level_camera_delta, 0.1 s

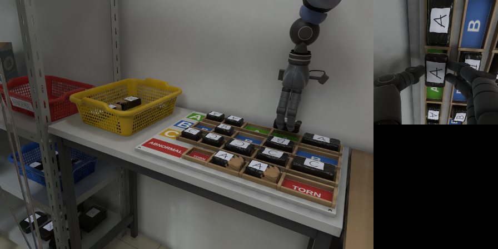R 333 328 842, 3 100 2, -49 3 -87, 44, tips 0 -34 176, 15 33 178, -15 33 178. Base. Camera 398, 2 39 92, 100 -5 0

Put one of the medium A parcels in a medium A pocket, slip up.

R502516498501501499485t500508498i500494499m500493499 B500500500
